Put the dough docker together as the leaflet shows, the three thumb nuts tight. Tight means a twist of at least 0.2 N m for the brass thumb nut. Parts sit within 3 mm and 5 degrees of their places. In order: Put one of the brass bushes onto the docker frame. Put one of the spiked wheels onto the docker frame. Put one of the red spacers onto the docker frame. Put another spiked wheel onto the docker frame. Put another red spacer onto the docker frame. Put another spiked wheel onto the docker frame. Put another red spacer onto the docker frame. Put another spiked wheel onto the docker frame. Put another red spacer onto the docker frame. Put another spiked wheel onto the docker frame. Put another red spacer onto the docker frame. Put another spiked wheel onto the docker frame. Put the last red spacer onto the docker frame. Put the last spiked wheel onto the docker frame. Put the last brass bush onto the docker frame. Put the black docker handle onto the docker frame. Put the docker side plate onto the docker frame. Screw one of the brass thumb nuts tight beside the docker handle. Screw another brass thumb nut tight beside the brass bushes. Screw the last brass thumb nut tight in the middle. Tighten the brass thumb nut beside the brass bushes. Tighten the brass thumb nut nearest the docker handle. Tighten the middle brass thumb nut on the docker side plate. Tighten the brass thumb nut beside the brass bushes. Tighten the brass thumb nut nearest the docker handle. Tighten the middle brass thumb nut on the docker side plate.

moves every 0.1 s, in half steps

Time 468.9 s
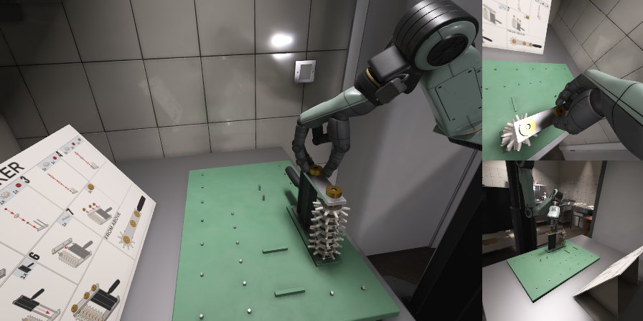C527 R539555355500600500426500567024t520534649i531576650m508578650r487552567e631542368

R502500500500458500500i500504500m500502500r500499502
R500498500500440500500t500500499i500501500r500498506
R500500502500432500500t500501500
R500500502498430502500r500499506
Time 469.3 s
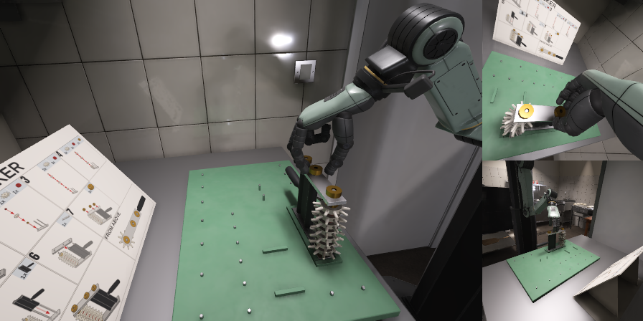C527 R539555355501600501405501532028t520532649i531579650m508580650r487550572e638542372

R500500500498430502500r500499506
R500500500500430500500r500499506
R500500500500432500500r500499504
R500500500498430500500
